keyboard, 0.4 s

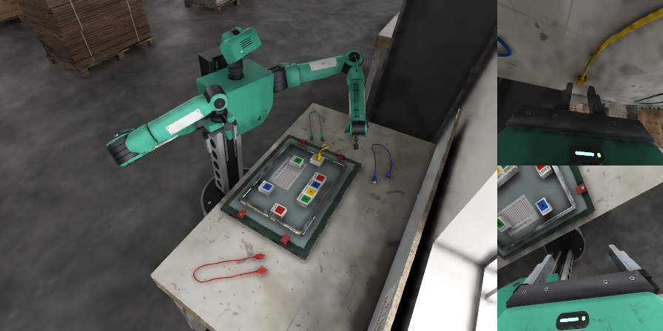R -130 754 858, 0 100 0, -79 0 -61, 110. L 571 1048 1254, 26 69 68, -94 1 35, 30. Base. Camera 1053, -2 72 69, 100 3 0

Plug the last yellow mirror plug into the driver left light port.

L> f14
